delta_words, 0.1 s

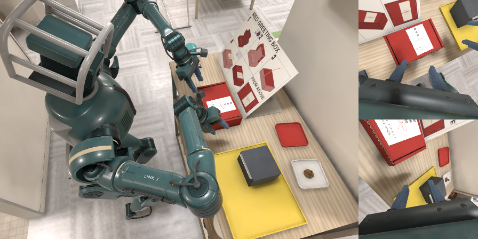R 139 750 437, 63 77 5, 77 -64 4, 50. L 63 716 634, 43 88 -18, -39 0 -92, 57. Base. Camera 878, -2 84 54, 100 2 0

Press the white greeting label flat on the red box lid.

R right 0 L left 4 up 4 away 4 ccw 2 B500500500
